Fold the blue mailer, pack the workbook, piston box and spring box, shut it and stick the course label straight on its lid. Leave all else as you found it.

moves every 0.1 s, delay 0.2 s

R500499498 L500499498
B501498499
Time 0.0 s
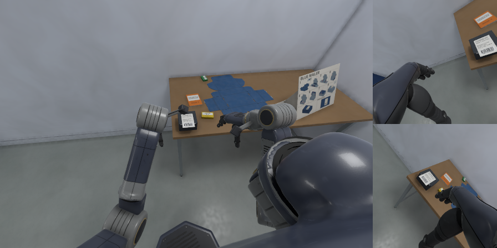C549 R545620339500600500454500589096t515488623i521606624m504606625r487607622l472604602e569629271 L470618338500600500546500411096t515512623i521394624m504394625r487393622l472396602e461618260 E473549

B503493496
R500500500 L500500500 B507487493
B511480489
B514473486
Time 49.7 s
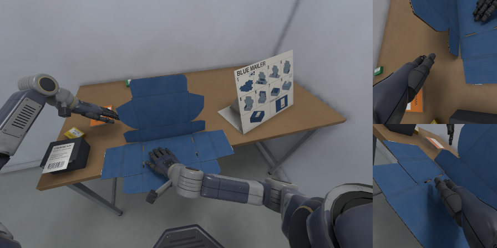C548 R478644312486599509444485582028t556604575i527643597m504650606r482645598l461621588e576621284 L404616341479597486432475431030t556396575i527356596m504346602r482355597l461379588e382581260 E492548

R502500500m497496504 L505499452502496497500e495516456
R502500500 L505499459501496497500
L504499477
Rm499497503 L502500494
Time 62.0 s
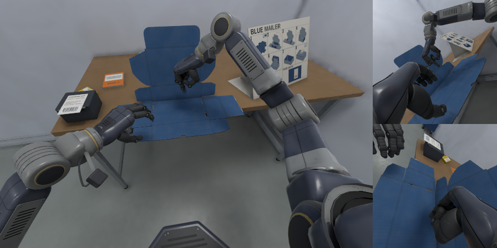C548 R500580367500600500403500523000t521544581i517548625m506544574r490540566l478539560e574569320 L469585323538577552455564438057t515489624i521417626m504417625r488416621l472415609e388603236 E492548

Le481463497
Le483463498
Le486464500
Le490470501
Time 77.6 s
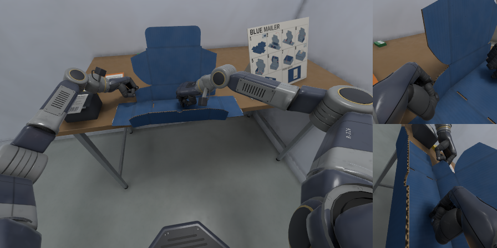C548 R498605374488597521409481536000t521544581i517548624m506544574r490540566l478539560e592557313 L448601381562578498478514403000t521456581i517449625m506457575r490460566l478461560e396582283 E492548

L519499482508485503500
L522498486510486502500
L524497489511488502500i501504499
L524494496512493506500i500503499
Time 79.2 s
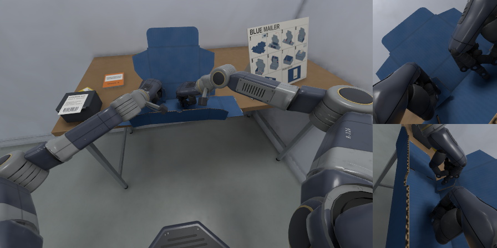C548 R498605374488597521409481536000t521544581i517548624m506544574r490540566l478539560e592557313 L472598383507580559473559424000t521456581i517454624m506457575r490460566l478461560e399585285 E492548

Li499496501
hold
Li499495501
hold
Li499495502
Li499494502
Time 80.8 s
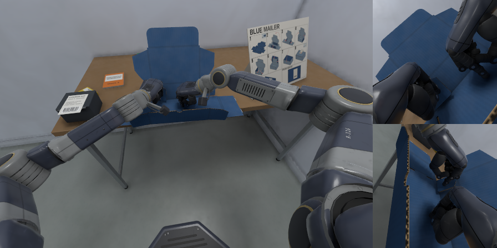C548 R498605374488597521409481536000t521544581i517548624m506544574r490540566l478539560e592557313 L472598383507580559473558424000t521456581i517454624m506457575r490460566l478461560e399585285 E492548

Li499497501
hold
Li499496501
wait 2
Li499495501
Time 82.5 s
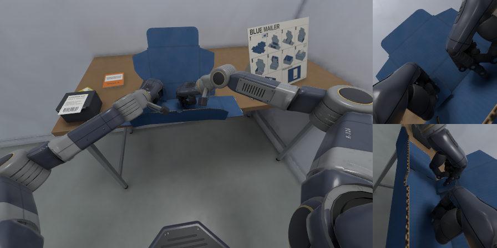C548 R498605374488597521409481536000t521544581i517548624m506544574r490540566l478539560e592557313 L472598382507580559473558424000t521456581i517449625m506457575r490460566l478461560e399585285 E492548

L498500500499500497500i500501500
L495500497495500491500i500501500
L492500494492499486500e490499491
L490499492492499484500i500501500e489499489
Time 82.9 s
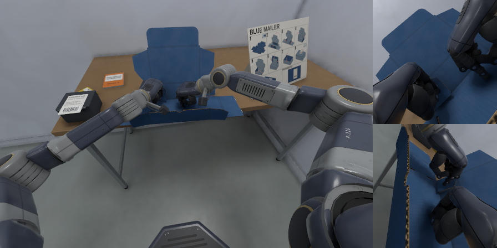C548 R498605374488597521409481536000t521544581i517548624m506544574r490540566l478539560e592557313 L472598382512582556476557422000t521456581i517451625m506457575r490460566l478461560e398585284 E492548

L491499492492499484500
L491500493491499484500
L489502493491499484500
L485504493490499485500i500501500
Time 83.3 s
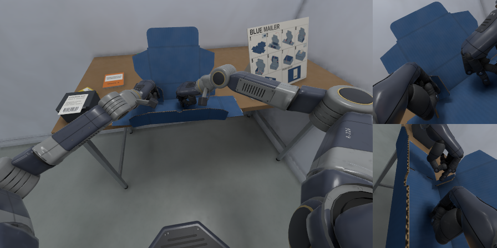C548 R498605374488597521409481536000t521544581i517548624m506544574r490540566l478539560e592557313 L469597378532583546491551414000t521456581i517452625m506457575r490460566l478461560e394585279 E492548

L482505492489499485500
L479506492488498486500
L475506488491498490500e486497480
L470504477500499500500e482501467
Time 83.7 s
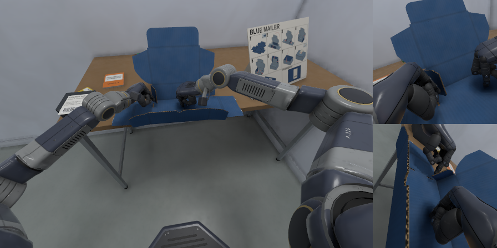C548 R498605374488597521409481536000t521544581i517548624m506544574r490540566l478539560e592557313 L461599373551579533505535407000t521456581i517453624m506457575r490460566l478461560e389586272 E492548

L466502467508499507500e481507455
L465501463511499510500
L470501463512499511500
L481503464513499512500
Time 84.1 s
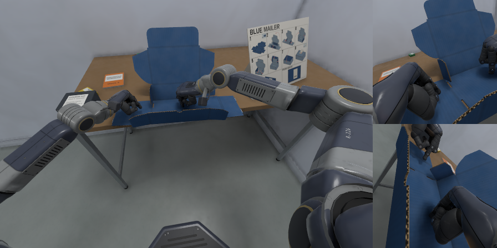C548 R498605375488597521409481536000t521544581i517548624m506544574r490540566l478539560e592557313 L447600361544580541503545411000t521456581i517453624m506457575r490460566l478461560e382588253 E492548

L492504464513499512500
L499504464514500511500
L504503467513500510500
L510503474511500509500
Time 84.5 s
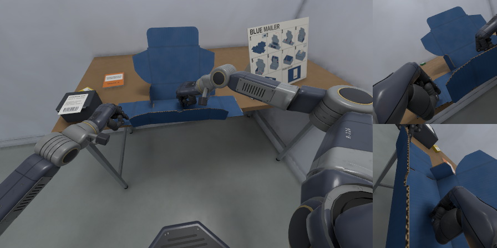C548 R498605375488597521409481536000t521544581i517548624m506544574r490540566l478539560e592557313 L442601345529576559496562422000t521456581i517453624m506457575r490460566l478461560e385600231 E492548

L516503483507500506500
Ri498515503 L522501493503500503500
L523501503500499500500
L518501510498498496500
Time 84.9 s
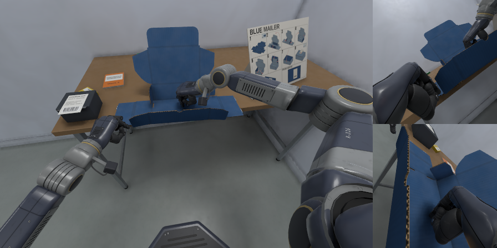C548 R498605375488597521409481536000t521544581i517548625m506544574r490540566l478539560e592557313 L448601337522570568490571430000t521456581i517453624m506457575r490460566l478461560e396612222 E492548

L509501516495497492500
L499501521492495489500
L494501525490495487500e500499530
L497502526488497487500e491490535
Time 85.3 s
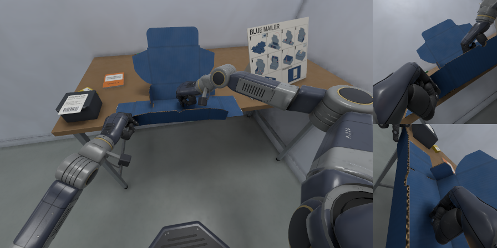C548 R498605375488597521409481536000t521544581i517548625m506544574r490540566l478539560e592557313 L453601344528573563503565424000t521456581i517453624m506457575r490460566l478461560e402619233 E492548

L502501524486499489500
L506500522486501490500i500498501
L509499520485502492500
L512499518484503494500i499496501
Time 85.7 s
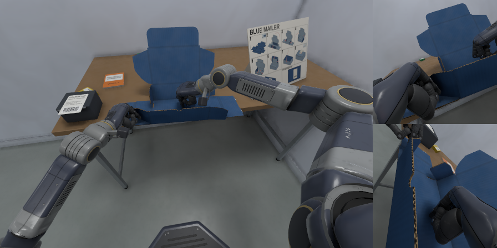C548 R498605375488597521409481536000t521544581i517548625m506544574r490540566l478539560e592557313 L454601353539578549512548413000t521456581i518455624m506457575r490460566l478461560e397613249 E492548

L515498515484504495500
L518497512484505496500i499497501
L521496508485507499500e499470535
L524495504486509502500i500498501e502469534
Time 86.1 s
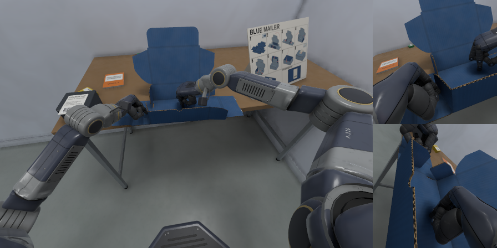C548 R498605375488597521409481536000t521544581i517548624m506544574r490540566l478539560e592557313 L461601359548584525510524403000t521456581i517452624m506457575r490460566l478461560e394601266 E492548

L524495500487509505500i500499500e506470533
L519497497488508508500i500499500e508471530
L513498496489506511500
L511499495489506513500i499496501
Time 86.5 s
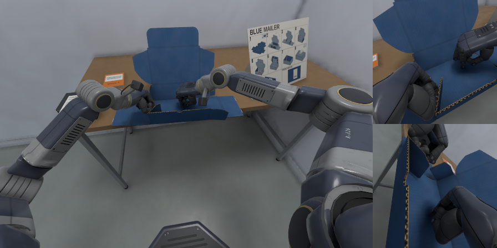C548 R498605374488597521409481536000t521544581i517548624m506544574r490540566l478539560e592557313 L471599358543590501496503400000t521456581i517451625m506457575r490460566l478461560e396587281 E492548

L511499494489506513500
L511500494489506513500i499497501
L509500496491505511500t500500499i501504499
L505500498495502506500i501505499
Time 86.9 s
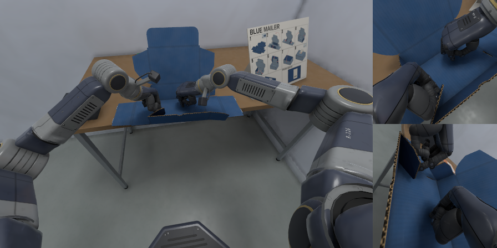C548 R498605374488597521409481536000t521544581i517548625m506544574r490540566l478539560e592557313 L476598354522596480487483402000t521456581i516447626m506457575r490460566l478461560e403575292 E492548

hold
L499501500500500500500i500504499
L498500501
hold
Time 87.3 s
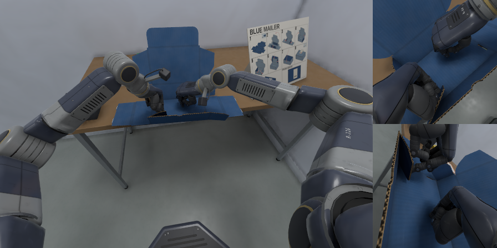C548 R498605374488597521409481536000t521544581i517548625m506544574r490540566l478539560e592557313 L476598354518596477487480403000t521456580i517451625m506457575r490460566l478461560e405572294 E492548

Li500502499
hold
hold
Li500503499
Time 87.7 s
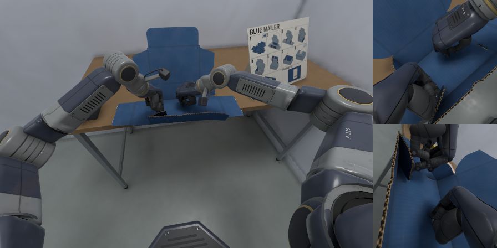C548 R498605374488597521409481536000t521544581i517548625m506544574r490540566l478539560e592557313 L476598354518596478487480403000t521456580i517453624m506457575r490460566l478461560e405572294 E492548

Li500502500
Li500502499
Li500501500
hold
hold
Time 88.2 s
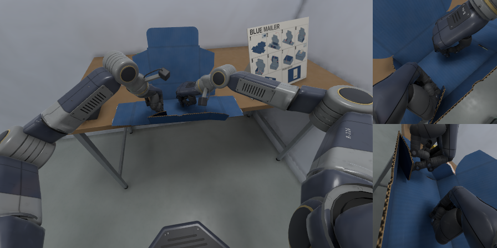C548 R498605374488597521409481536000t521544581i517548625m506544574r490540566l478539560e592557313 L476598354518596478487480403000t521456580i518455624m506457575r490460566l478461560e405572294 E492548

hold
Li500499500
Li500498501
hold
hold
Li499498501
Li499498501
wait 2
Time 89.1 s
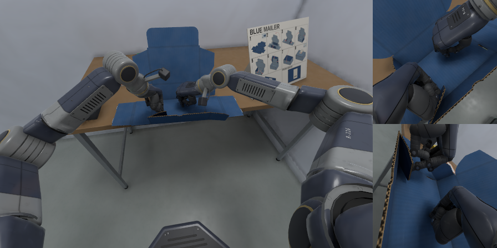C548 R498605374488597521409481536000t521544581i517548625m506544574r490540566l478539560e592557313 L476598354518596478487480403000t521456580i517453624m506457575r490460566l478461560e405572294 E492548

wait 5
Li499498501
hold
hold
Li499500500
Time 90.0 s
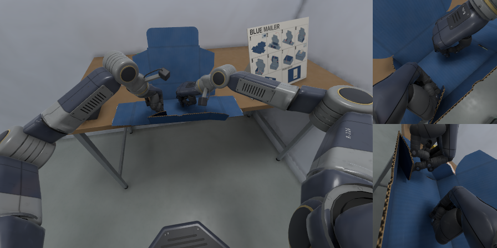C548 R498605374488597521409481536000t521544581i517548625m506544574r490540566l478539560e592557313 L476598354518596478487480403000t521456580i517451625m506457575r490460566l478461560e405572294 E492548

hold
Li500501500
hold
L498498501502499498500i500501500
L493489503506497493500i500501500
L489480504509495488500i500502499e483508485
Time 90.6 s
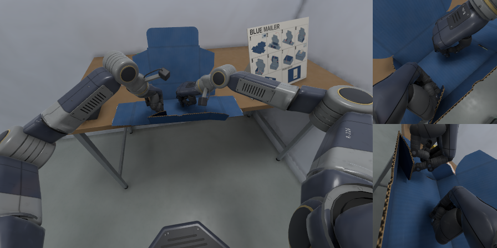C548 R498605374488597521409481536000t521544581i517548625m506544574r490540566l478539560e592557313 L476598354519596479487481403000t521456580i517451625m506457575r490460566l478461560e405573294 E492548

L488477504511494487500e482511482
L488478504511494487500i500501500e484512482
L488479504511495487500
L487483501512495490500
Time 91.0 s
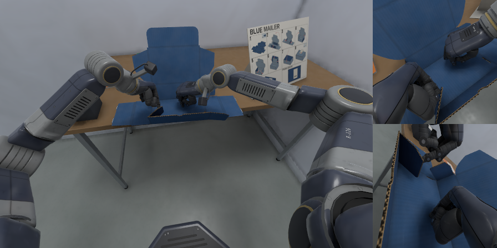C548 R498605374488597521409481536000t521544581i517548625m506544574r490540566l478539560e592557313 L472588356538592496494499400000t521456580i517452624m506457575r490460566l478461560e397577286 E492548

L483491493513496499500
L480496486514498506500
L480499482515499509500
L480500482515498509500i500499500
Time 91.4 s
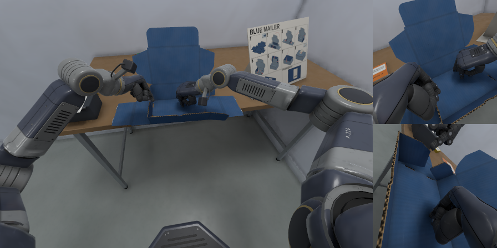C548 R498605374488597521409481536000t521544581i517548625m506544574r490540566l478539560e592557313 L465583354541590517499519402000t521456580i517453624m506457575r490460566l478461560e391583277 E492548

L480500482515498509500
L479501482515498509500e489514466
L479501483515498509500e491516464
L480501483515498509500e495520462
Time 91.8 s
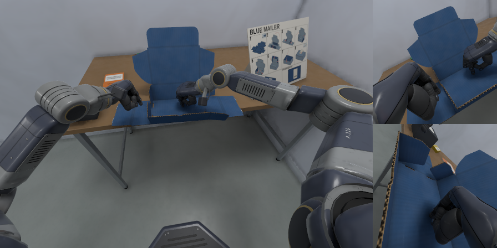C548 R498605374488597521409481536000t521544581i517548625m506544574r490540566l478539560e592557313 L457582348529588537498539408000t521456580i517452624m506457575r490460566l478461560e386590263 E492548

L480501482515498509500
L483501485512499507500
L491501493506500504500
L498501499
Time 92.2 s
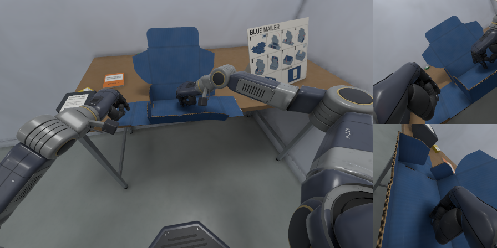C548 R498605375488597521409481536000t521544581i517548625m506544574r490540566l478539560e592557313 L448582341516580558494559420000t521456580i517452624m506457575r490460566l478461560e386599246 E492548

hold
hold
Lt500500501i500499501
Lt499500511i499487503m500499506r500501503
Lt497513534i500468504m499493526r500501519l501502510
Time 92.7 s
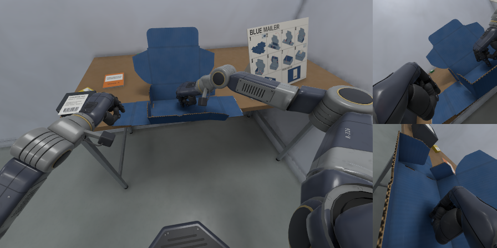C548 R498605375488597521409481536000t521544581i517548625m506544574r490540566l478539560e592557313 L446582340514579560492561421000t521456580i517452624m506457575r490460566l478461560e386600245 E492548

Lt495540543i501457502m498467546r498480547l499494534
Lt495550531i503462499m498444542r497445551l495465548
Lt497541511m499445523r497439535l492437532
Lt499522499i502490498r500456509l496443509
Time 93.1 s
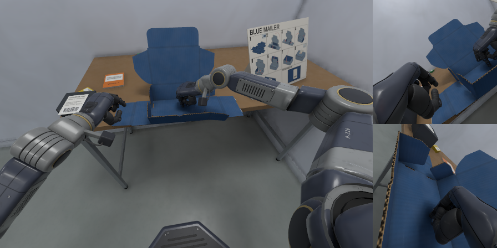C548 R498605375488597521409481536000t521544581i517548625m506544574r490540566l478539560e592557313 L446582340514579560492561421036t517478621i517415629m505440613r489454602l477462583e386600245 E492548

Lt500510497i502490497m500487499r501481499l499469495
Lr500490498l501490496
Lt500503499r500494499l500496498
hold
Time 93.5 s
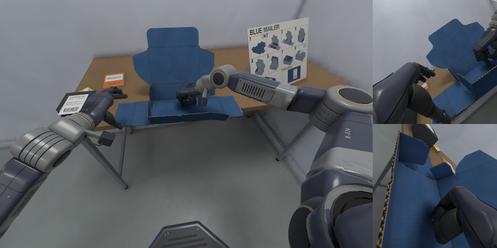C548 R498605375488597521409481536000t521544581i517548625m506544574r490540566l478539560e592557313 L446582340514579560492561421096t515511623i521396625m504394625r488396622l472399604e386600245 E492548

L497500507498500497500t500486501i500511501m500509500r500507500l500503502
L491500519494502491500t500482501i500516501m500513500r500512500l500507504
L487499528491503486500t500485501i500514501m500513500r500511500
L485498531490503484500i500505500m500506500r500511500l500509504
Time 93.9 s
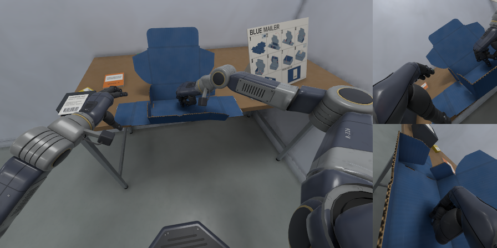C548 R498605375488597521409481536000t521544581i517548625m506544574r490540566l478539560e592557313 L446582342517580558494560420090t515505624i521401625m504399625r488398622l472399604e385598246 E492548

L486498531490503484500i500503500m500505500r500504500l500503501
L486499531490503485500t500496500i500501500m500501500r500505500l500504502e497485517
L486500531490503485500t500492500i500503500m500502500
L486499531490503485500t499500500i500501500m500503500
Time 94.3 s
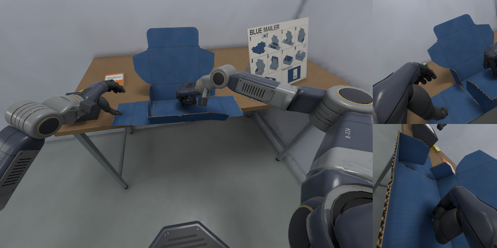C548 R498605375488597521409481536000t521544581i517548625m506544574r490540566l478539560e592557313 L440582355539581544503546411070t515495624i521411625m504409625r488409622l472408608e383591253 E492548

L487499532490503485500t500503500
L489500533490503485500
L493501538491503485500t500502500
L497501546493503485500e518488540
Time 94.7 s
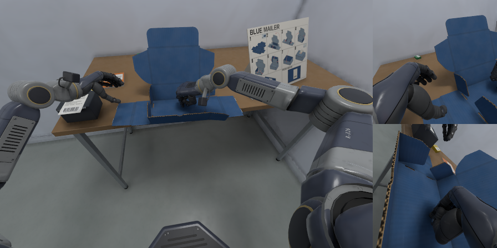C548 R498605375488597521409481536000t521544581i517548624m506544574r490540566l478539560e592557313 L435581368559575528507531405066t515493624i521412625m504412625r488412622l472409609e386588265 E492548

L504501549494503487500
L512500544495503489500
L522500531497502492500
L531500515
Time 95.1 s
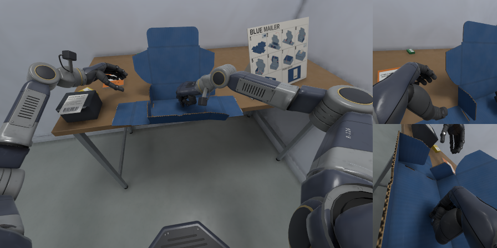C548 R498605374488597521409481536000t521544581i517548624m506544574r490540566l478539560e592557313 L438580389577561515506517402067t515495624i521412625m504412625r488412622l472409609e396582283 E492548

L531498499
L520494483e490503489
L508491473
L504491470
